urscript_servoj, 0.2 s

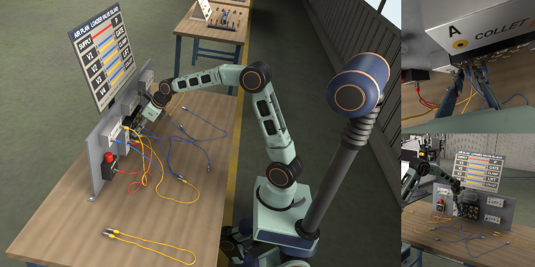R joints 29 27 12 92 5 33 -21, 651 -180 133, 49 -2 -87, -3 -100 0, 27. Torso joints 298. Base. Camera 290 886 955, 6 -81 -59, -98 -15 11
servoj([0.4987, 0.4746, 0.2052, 1.6141, 0.0939, 0.5720, -0.3714])
rq_move(206)
set_torso([0.298])
set_base([0.000, 0.000, 0.0000])

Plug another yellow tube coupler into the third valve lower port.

servoj([0.5044, 0.4549, 0.2077, 1.6258, 0.0975, 0.5799, -0.3744])
